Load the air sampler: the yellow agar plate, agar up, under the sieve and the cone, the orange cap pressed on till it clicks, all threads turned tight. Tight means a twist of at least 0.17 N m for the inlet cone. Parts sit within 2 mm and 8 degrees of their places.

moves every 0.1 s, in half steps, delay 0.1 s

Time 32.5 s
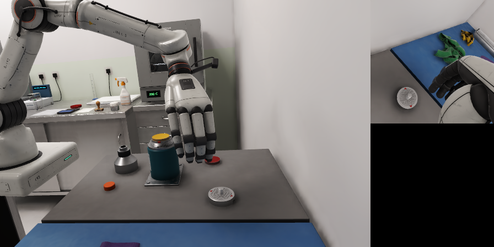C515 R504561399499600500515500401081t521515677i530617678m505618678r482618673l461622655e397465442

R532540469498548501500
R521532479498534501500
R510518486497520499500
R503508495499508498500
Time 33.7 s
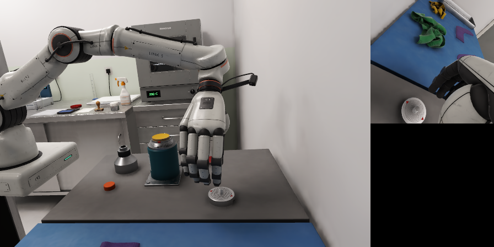C515 R513572391499600499474498403081t521515677i530617678m505618678r482618673l461622655e416488439

R513548488
R506546492
R503538495
R499526498
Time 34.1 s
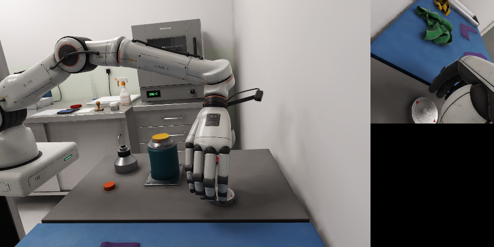C515 R515583389499600499474499403081t521515677i530617678m505618678r482618673l461622655e420495437

R498518501
hold
R498502501
hold
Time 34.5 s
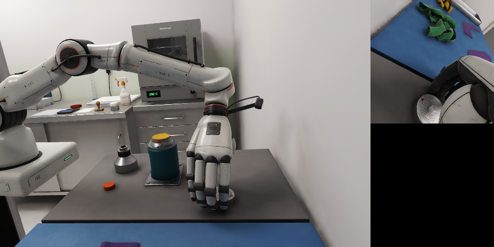C515 R515587388499600499475499403081t521516677i530617678m505618678r482618673l461622655e420496437

Rt501499500
Rt501503500i500497500m500497500r500497500l500498500
Rt501509500i500491500m500492500r500492500l500492500
R497500499t501512500i500488500m500488500r500488500l500489500
Rt501512500i500489500m500489500r500489500l500489500
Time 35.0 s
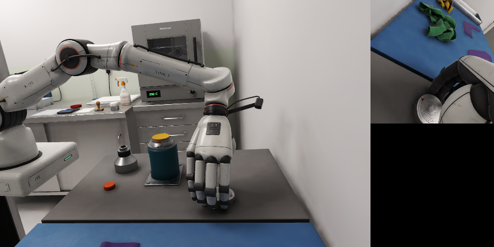C515 R516587389500600499475499403071t521519677i530611678m505612678r482613673l461615655e420496437

R496500499t500503500i500496500m500495500r500495500l500496500
Rt500501500i500501500m500501500r500496500l500496500
Rt500505500i500499500m500500499
Rt500508499i500497500
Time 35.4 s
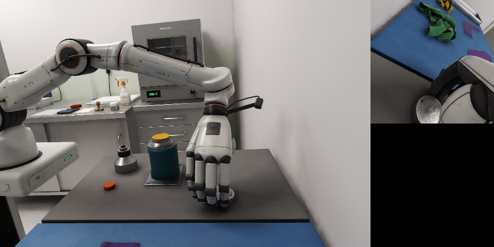C515 R515587388500600499474499403063t522523677i530607678m505608678r482604673l461607655e420496437

Rm500498500
Rt500509499i500494500m500496500r500498500l500497500
Ri500494499m500495499
Rt500509499i500494499r500498500
Rl500499500
R498496501
R496478501498498501500
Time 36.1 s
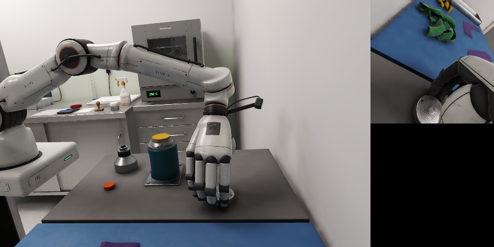C515 R515587388500600499474499403061t522524677i530606678m505607678r483600673l461603655e420496437

R494454502498492501500
R488432508500476500500
R480426517500460500500
R474422523500448500500
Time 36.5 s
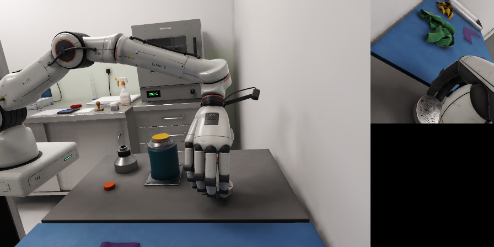C515 R514579389499600499483498402061t522524677i530606678m505607678r483600673l461603655e416489438

R470424524500442500500
R468426525500438500500
R463426530502434499500
R458424534502430499500
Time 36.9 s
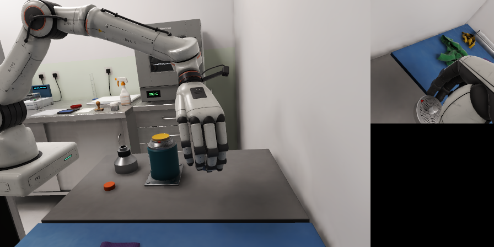C515 R509563395499600498526498404061t521524677i530606678m505607678r483600673l461603655e398466440

R454434540501428497500
R449454543502430499500
R445472547502434499500
R447484546502442499500
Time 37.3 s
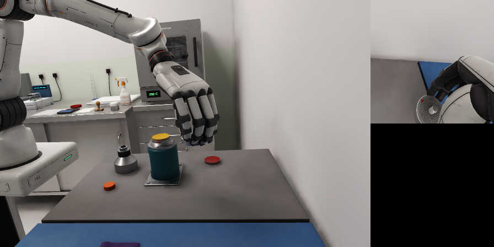C515 R499550404500600498572498431061t521524677i530606678m505607678r483600673l461603655e376452442

R451492543502448499500
R454498540504454501500
R457498537504458501500
R459498536504460501500
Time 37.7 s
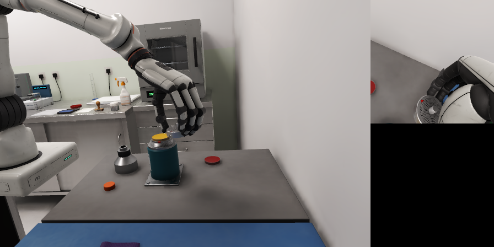C515 R489548413502600498594498465061t521524677i530606678m505607678r483600673l461603655e361447444

R461498535503460501500
R458498538503456501500
R458498540504456501500
R463502535504462501500
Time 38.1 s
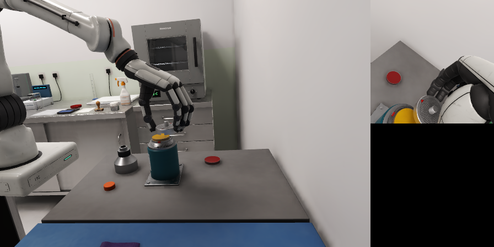C515 R480548421502600498600498496061t521524677i530606678m505607678r483600673l461603655e353446445

R474514525504472501500
R486518515504484501500
R494512506503492503500
hold
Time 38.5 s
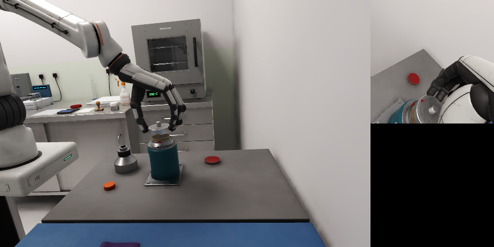C515 R474551427502600499598498518061t521524677i530606678m505607678r483600673l461603655e351445445

hold
R500506500503502501500
R503512501501504502500
R503516501
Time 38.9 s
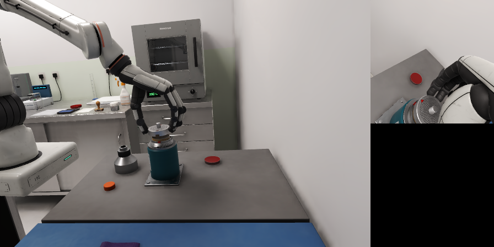C515 R474552427501600501598499519061t521524677i530606678m505607678r483600673l461603655e352446445

R500514500
R498516501
R497514499
R498508501
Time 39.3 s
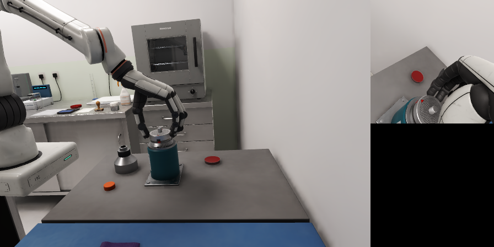C515 R474555427500600500598500517061t521524677i530606678m505607678r483600673l461603655e354446444

hold
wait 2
Rt500505500i500497500m501498500
R497498499500498500500t501500500i500499500m500499500
Rt500499500i500501500m500501500r500501500l500501500
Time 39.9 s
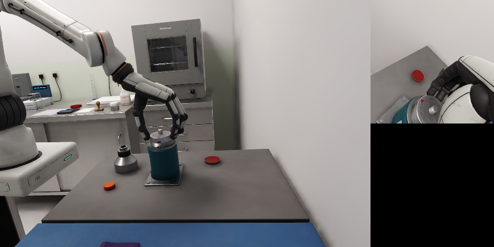C515 R474557427500600500598500517061t521524677i530606678m505607678r483600673l461603655e355446444

R498498501500496500500t500498500i500502500m500502500r500502500l500502500
R498496501t500498500i500502500m500502500r500503500l500503500
R497492499t500497500i500503500m500503500r500504500l500504500
R497476499t500493500i500509500m500508500r500513500l500513500
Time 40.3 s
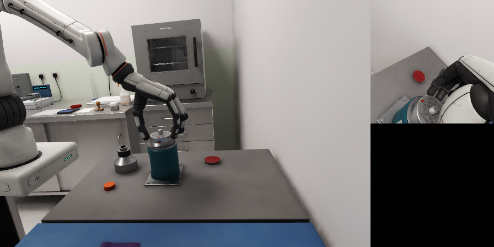C515 R474556428500600500598500520065t521522677i530608678m505609678r482602673l461605655e355446444

R496456499500496500500i500509500r500515500l501511500
R479442507501486497500m500505500l501509500
R458444513501474497500l500505500
R439470519502460499500
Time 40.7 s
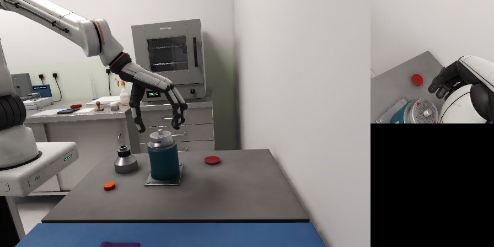C515 R473548428501600500597499524080t521516677i530617678m505617678r482617673l461618655e350445445

R426506525500448500500
R417534528502440499500
R415544529502438499500
R420546527504440501500
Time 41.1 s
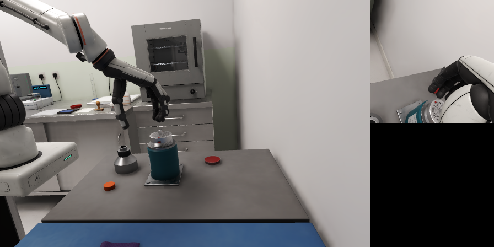C515 R458547433503600501582497557081t521515677i530618678m505617678r482618673l461621655e344445447

R434538523503450503500
R450530516503462503500
R466522511503476503500
R481512506501486504500
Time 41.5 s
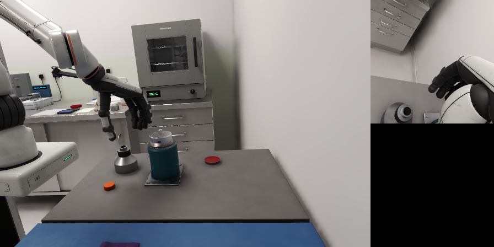C515 R443555439503600503555496584081t521515677i530618678m505617678r482618673l461621655e345445446

hold
hold
hold
R491518505t500506500i500495500m500495500r500495500l500497500
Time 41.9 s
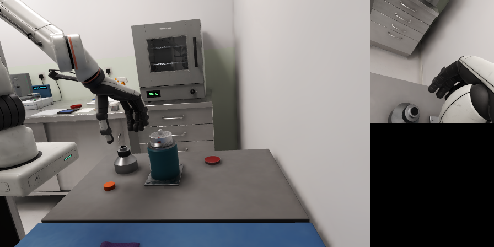C515 R441557440502600503549496587081t521515677i530618678m505617678r482618673l461621655e347445445

R485534511t500511500i500490500m500489500r500489500l500491500
R483544514t500512500i500488500m500488500r500488500l500490500
R485546513t500504500i500498500m500499500r500495500
R492546507t501513498i500494499m500497499r500497500l500496500
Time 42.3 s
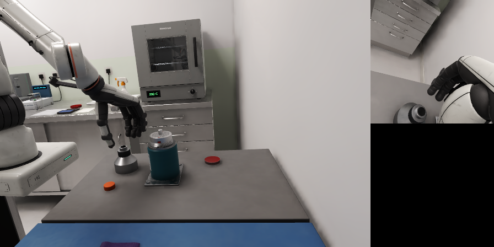C515 R439563442501600503549496587062t521525677i530608678m505607678r482608673l461612656e348445445

R497542503t500502500i500498500m500498500
R500530500t500505499i500494499
R498522501t500496500i499500500
R498510501t500497500i500501500
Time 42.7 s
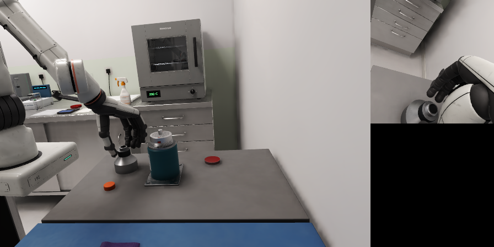C515 R438572443501600503549496587052t522531676i530604678m505605678r483605673l461608656e352446443

hold
hold
Rt500505500i500495500m500494500r500494500l500496500
Rt500510500i500489500m500489500r500489500l500491500
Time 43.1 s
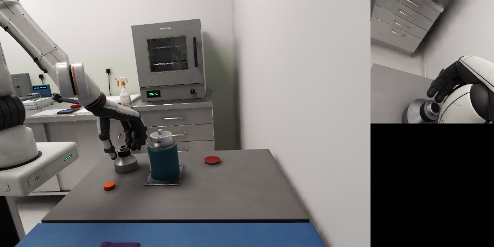C515 R438574443501600503549496587055t521529676i530605678m505605678r482605673l461608656e353446443

Rt500511500i500488500m500488500r500488500l500490500
Rt500510500i500490500m500494500r500495500l500489499
Rt500497500i500495500m500501499r500495500l500495499
Rt500506499i500497499m501497499r500495500l500495500
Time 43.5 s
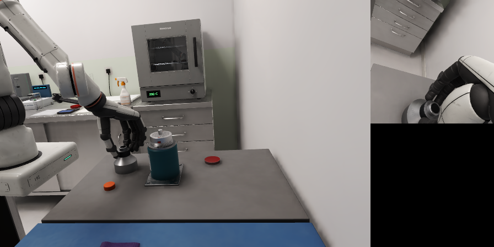C515 R438574443501600503549496587035t522538677i530593678m505595679r483593673l461597655e353446443

Rt501515496i499493497m501494498
Rt501514497i499495498m500495499
Rt501514496i500494498
Rt501514496i500493498m500495498
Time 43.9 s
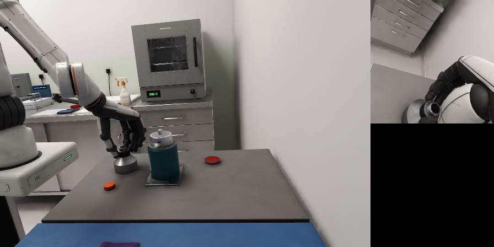C515 R438574443501600503549496587033t522539676i530593678m506594678r483588673l461592655e353446443

Rt501516496i500491498m500493498r500499500l500498500
hold
hold
R500476500
R505450496500498500500
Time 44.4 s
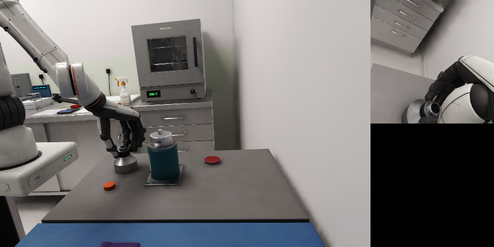C515 R438574443502600503549496587032t522539676i530592678m505594678r483587673l461590655e353446443

R518422490500490500500t501518496i499490498m501493498
R533402483500480500500t501517496
R546392479500474500500t501519495i499489497m501492497
R553392475500470500500t501521494i499488496m500491497
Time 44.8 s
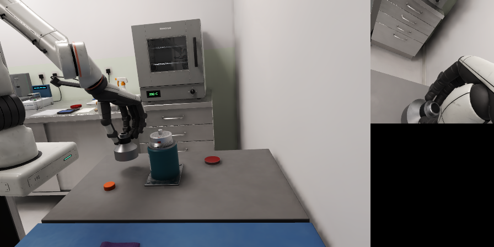C515 R442559441502600503543496590032t522540676i530592678m505594678r483587673l461590655e350445444

R561396473501468502500t501522494i500487496
R568402468501468502500
R579432465501470502500m501491497
R586458460500470500500
